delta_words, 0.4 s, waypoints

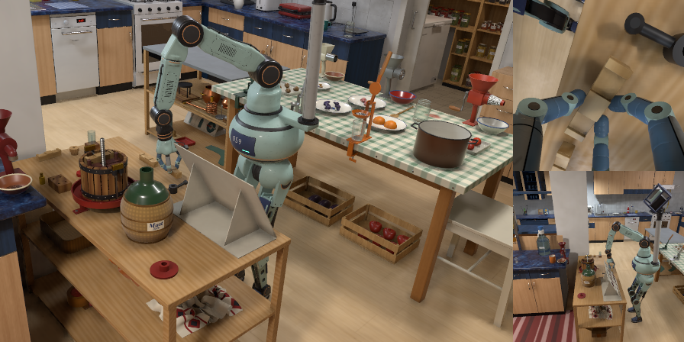R -285 969 1926, 15 98 12, -78 19 -60, 26, tips 0 -25 147, 14 13 144, -15 13 144. Base. Camera 1021, 4 44 90, 100 -8 0

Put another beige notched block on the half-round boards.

R left 48 up 120 near 72 tipnear 1 cw 26 tipright 1 close 15t500511496i496493497m503493498
